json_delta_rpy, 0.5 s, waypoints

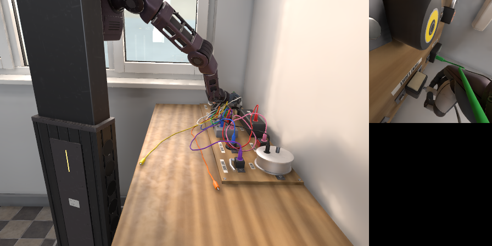R 511 -526 57, 15 -90 -40, 99 17 -1, 1, tips 12 29 89, 15 47 92, 6 38 52, -9 36 46, -19 36 43. Base. Camera -738 -605 420, 89 28 -36, 31 -95 3

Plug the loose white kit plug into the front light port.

{"arm": {"position": {"x": -3.8, "y": 0.2, "z": -5.1}, "rotation": {"roll": 2.2, "pitch": -6.5, "yaw": 0.1}, "grip": 0.00, "thumb": {"thumb_x": 6.4, "thumb_y": 26.1, "thumb_z": -18.8}, "index": {"index_x": 7.0, "index_y": -25.4, "index_z": -23.9}, "middle": {"middle_x": 0.0, "middle_y": 0.0, "middle_z": 0.1}, "ring": {"ring_x": -0.1, "ring_y": 0.1, "ring_z": -0.2}, "little": {"little_x": 0.4, "little_y": 0.0, "little_z": 0.2}}, "base": {"forward": 0.1, "left": 0.0, "turn_left": 0.0}}
